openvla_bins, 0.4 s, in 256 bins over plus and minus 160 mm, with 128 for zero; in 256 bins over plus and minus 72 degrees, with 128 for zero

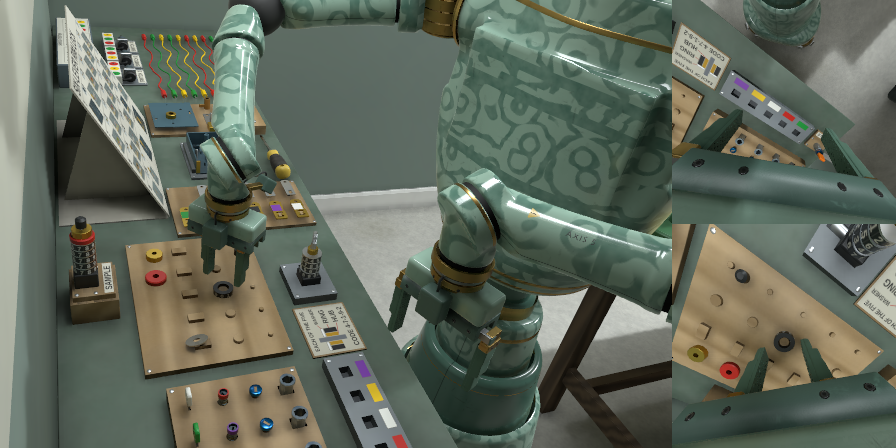R -180 76 993, -15 81 56, 91 34 -24, 46. L 120 157 772, -15 81 56, 68 50 -53, 110. Base. Camera 688, 15 -81 -56

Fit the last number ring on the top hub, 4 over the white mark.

127 130 129 128 128 128 107 128 128 128 128 128 128 255 128 128 128
